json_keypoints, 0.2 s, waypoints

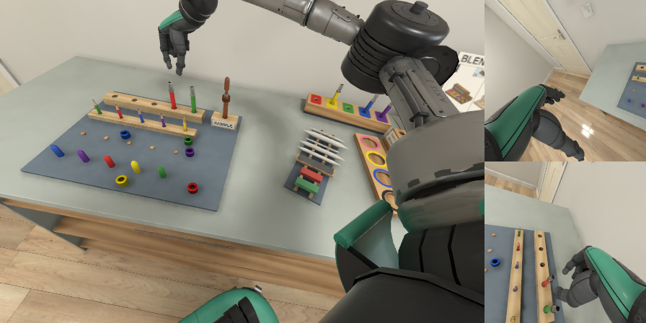R 690 -188 964, -5 13 -99, 97 26 -2, 15, tips 15 26 125, 15 68 125, 7 44 74, -10 40 66, -21 39 60. L 485 288 1289, 0 0 -100, -95 -30 0, 96, tips 15 12 123, 21 -106 124, 4 -106 125, -13 -107 122, -28 -104 102. Base. Head -32 39. Camera 166 -45 1208, 50 -42 -76, -52 -84 12
{"right": {"points": [696.4, -203.5, 1082.7, 673.2, -192.5, 964.2, 706.9, -183.4, 963.6], "thumb": [14.7, 25.8, 124.5], "index": [15.2, 67.8, 125.4], "middle": [6.7, 43.6, 74.1], "ring": [-9.8, 40.1, 66.0], "little": [-21.0, 39.0, 59.6]}, "left": {"points": [484.7, 287.8, 1409.2, 429.4, 270.6, 1289.1, 540.1, 305.4, 1289.3], "thumb": [15.1, 12.0, 123.1], "index": [21.1, -105.7, 124.2], "middle": [4.0, -106.2, 125.3], "ring": [-12.5, -106.9, 121.5], "little": [-28.1, -104.4, 102.2]}, "base": [0.0, 0.0, 0.000], "head": [-0.566, 0.683]}

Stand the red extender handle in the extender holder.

{"right": {"points": [702.6, -193.7, 1063.2, 679.5, -183.7, 944.5, 712.7, -172.4, 944.2], "thumb": [14.7, 25.4, 124.5], "index": [14.8, 68.2, 125.1], "middle": [6.6, 43.7, 73.8], "ring": [-9.8, 40.4, 65.8], "little": [-21.1, 39.4, 59.2]}, "left": {"points": [484.4, 287.4, 1409.5, 429.2, 270.1, 1289.4, 539.9, 304.9, 1289.5]}, "base": [-0.1, -0.1, 0.000], "head": [-0.566, 0.681]}
